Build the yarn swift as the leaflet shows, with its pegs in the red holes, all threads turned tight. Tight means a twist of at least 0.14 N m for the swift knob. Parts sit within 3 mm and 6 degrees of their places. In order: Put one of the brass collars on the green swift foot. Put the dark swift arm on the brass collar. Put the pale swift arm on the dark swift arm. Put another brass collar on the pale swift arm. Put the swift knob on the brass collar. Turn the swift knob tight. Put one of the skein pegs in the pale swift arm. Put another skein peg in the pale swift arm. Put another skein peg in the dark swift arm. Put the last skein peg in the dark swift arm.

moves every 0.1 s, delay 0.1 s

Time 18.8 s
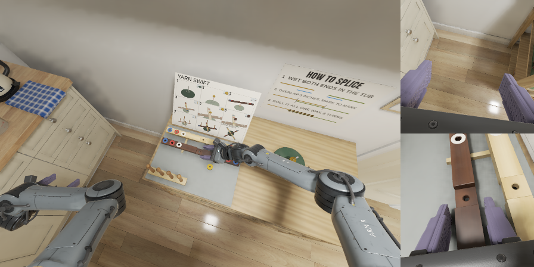C565 R504713325427564524531500595039e591618264 L352691288503574567597513481094e431632262

R500500500500500500466
hold
R500499500
R500490500
R502480499500501500500
R510473493500503500500
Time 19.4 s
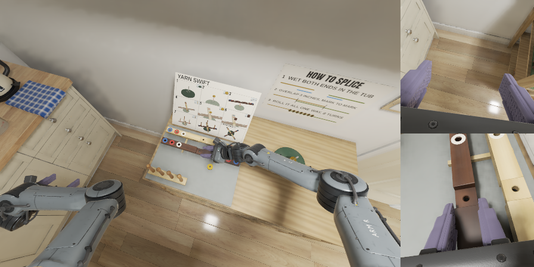C565 R504710325427564524531500595032e593617264 L352691288503574567597513481094e431632262

R520472483500506501500
R531477474500510501500
R539483468500514501500e548487466
R544484468500517501500
R545483471500519500500
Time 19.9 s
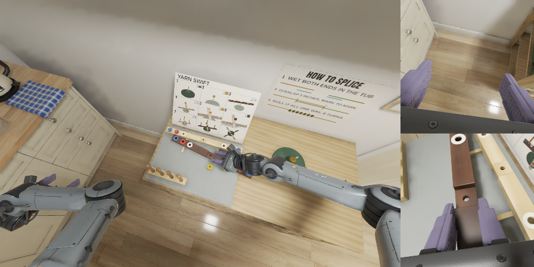C565 R519698312433564538549500587032e614610253 L352691288503574567597513481094e431632261

R547483473500521500500
R548482476500524501500
R550480480500526501500
R552480482501528500500
R554483483501529500500
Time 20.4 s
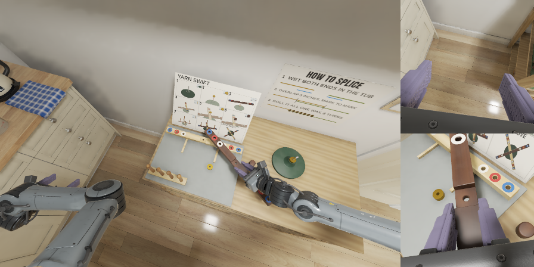C565 R547687299457564564583500556032e633601229 L352691288503574567597513481094e431632262

R556486483500530500500
R558491485500531500500
R558495489501531500500
R554499499501531500500e499503497
R551501510500532499500e496508506
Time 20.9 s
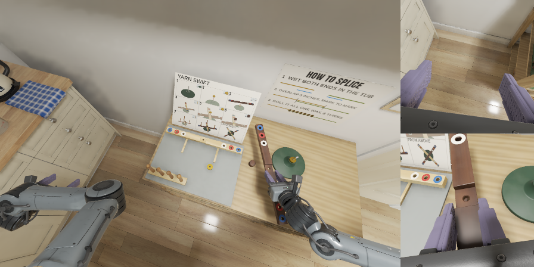C565 R578681290500564577600500500032e639595215 L352691288503574567597513481094e431632262

R546501519500532499500
R543501523501532500500
R540501527501531500500
R537502530500530500500
R533504529500527499500
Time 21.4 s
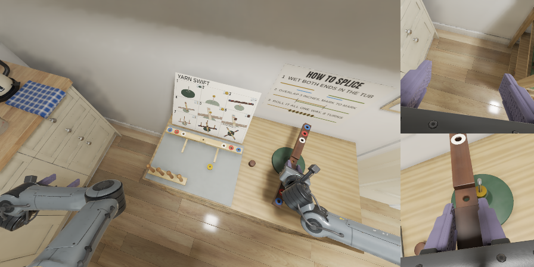C565 R603682301544564563582500443032e636600220 L352691288503574567597513481094e431632262

R527507522500523499500
R515513512500514500500
R506516505
R502510502
R500503501
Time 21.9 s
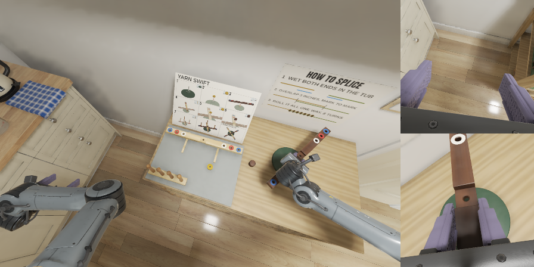C565 R613688309560564548562500422032e630611222 L352691288503574567597513481094e431632262

R499500500500500500500
hold
hold
R500501500
hold
R500501501
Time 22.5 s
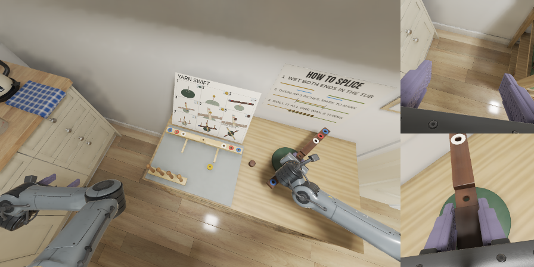C565 R613689309560564548562500422032e630612222 L352691288503574567597513481094e431632262

R500502501
R500503500
R500504500
R500504500
R500504500
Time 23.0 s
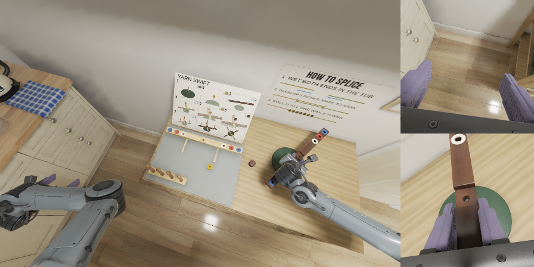C565 R613690309560564548562500422032e629612222 L352691288503574567597513481094e431632262

R500505500
R500505500
R500504500
R500504500
R500505500
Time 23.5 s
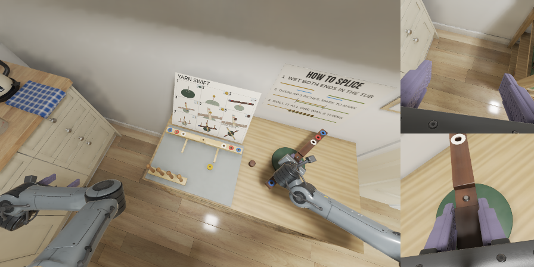C565 R613693309560564548562500422032e628613223 L352691288503574567597513481094e431632262

R500505500
R500505500
R500505500
R500504500
R500504500
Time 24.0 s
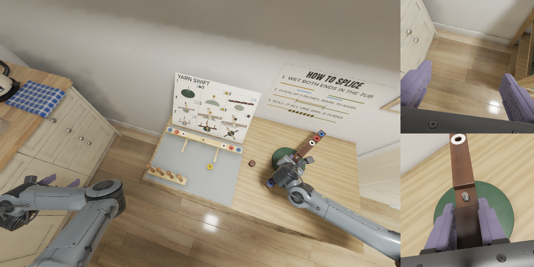C565 R613696309560564548562500422032e627614224 L352691288503574567597513481094e431632262

R500505500
R500505500
R499505500
R500505500
R500505500
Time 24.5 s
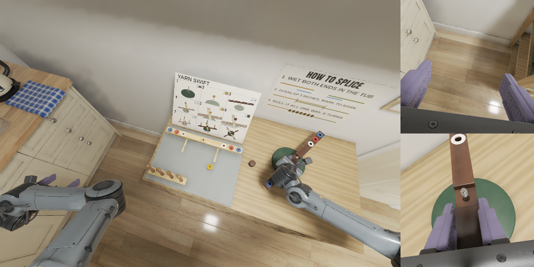C565 R613699309560564548562500422032e626616224 L352691288503574567597513481094e431632262

R500505499
R500504500
R499504500
hold
R500501500
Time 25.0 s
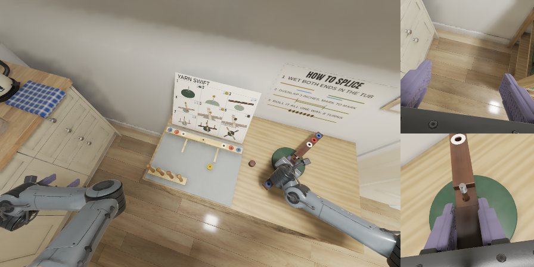C565 R613702309560564548562500422032e625617225 L352691288503574567597513481094e431632262

R500501499500500500500
hold
hold
R500501500500500500516
hold
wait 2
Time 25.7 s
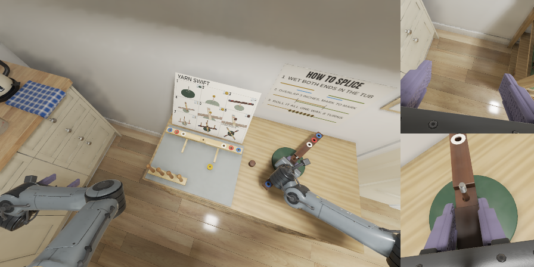C565 R613702309561563548562500422032e625617225 L352691288503574567597513481094e431632262

hold
hold
hold
hold
R498489498
R496478497
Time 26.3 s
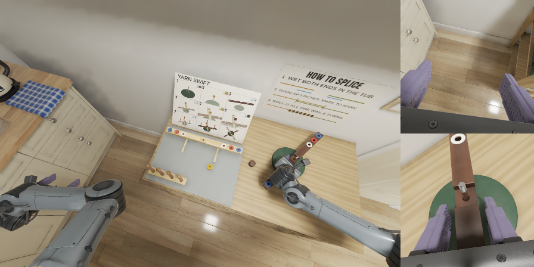C565 R613702309561563548562500422048e625617225 L352691288503574567597513481094e431632262

R492473499500496500500
R484474503500489500503
R475485510500480500500
R466498516500472500500
R459503518500468500500
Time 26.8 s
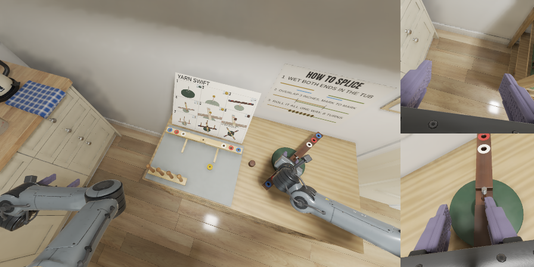C565 R603691311548564561578500438048e630609225 L352691288503574567597513481094e431632262

R455503520500467500500
R450503522500467500500
R445503523501467500500
R442503523501466501500
R440504521500466501500
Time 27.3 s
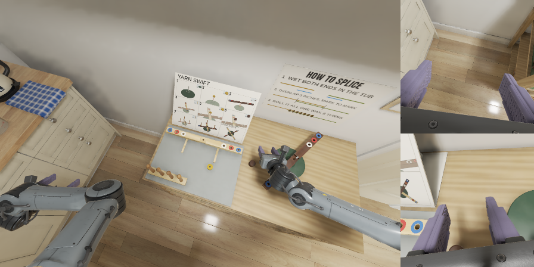C565 R576692323504563578600499496051e630607230 L352691288503574567597513481094e431632262

R440504519500467500500
R439504517500467500500
R440504515499466501500
R441505513499466501500
R442505513500467500500
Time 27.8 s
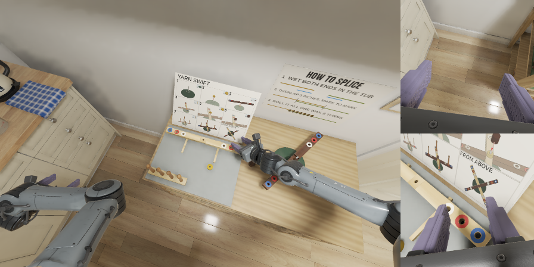C565 R543694333457563565583500556051e622610243 L352691288503574567597513481094e431632262

R444506513500467500500
R448505513499469501500
R455505511499473500500
R466504507500479500500
R478503505500486500500
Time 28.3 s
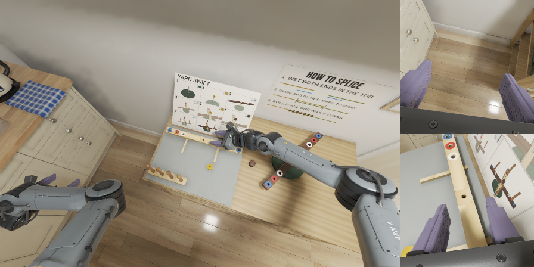C565 R515698340428563531540500592051e602610264 L352691288503574567597513481094e431632262

R491502502500493500500
R497500501
hold
hold
R500511500
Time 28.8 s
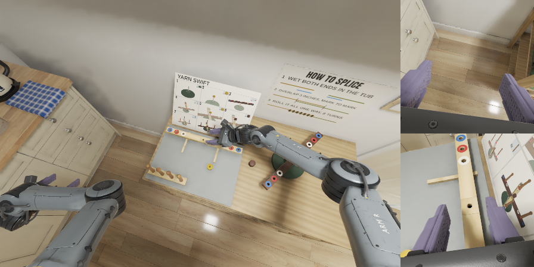C565 R511698341426562524531500595051e594610269 L352691288503574567597513481094e431632262

R500523500
R499526499
R500523500
R501520500
R500518499
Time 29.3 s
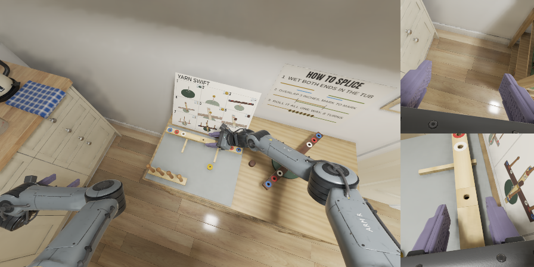C565 R511709341426562524531500595051e586615269 L352691288503574567597513481094e431632262

R500510500
hold
hold
hold
R500500500500500500460
R500500500500500500460
